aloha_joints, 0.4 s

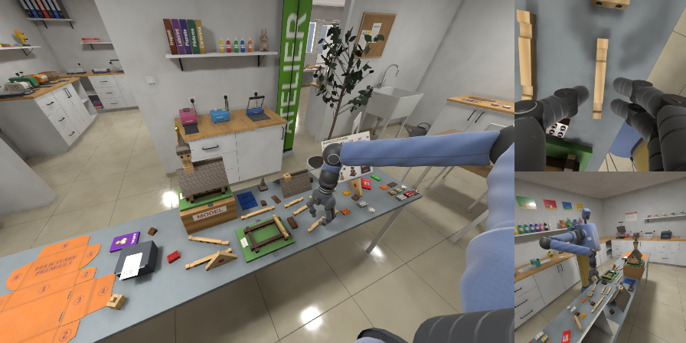R joints 99 64 -119 116 -73 -4 -67, 604 -448 69, -4 -2 -100, -89 -45 5, 28, tips 0 -26 176, 15 25 178, -15 25 178. Torso joints 688. Base. Camera 140 -27 778, 78 -18 -61, -23 -97 0
[1.730, 1.124, -2.069, 2.018, -1.266, -0.075, -1.169, 0.19, 0.000, -0.026, 0.176, 0.015, 0.025, 0.178, -0.015, 0.025, 0.178, 0.688, 0.000, 0.000, 0.000]

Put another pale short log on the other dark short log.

[1.661, 1.113, -2.076, 1.985, -1.208, -0.117, -1.189, 0.13, 0.000, -0.022, 0.176, 0.015, 0.021, 0.178, -0.015, 0.021, 0.178, 0.688, 0.000, 0.000, 0.001]
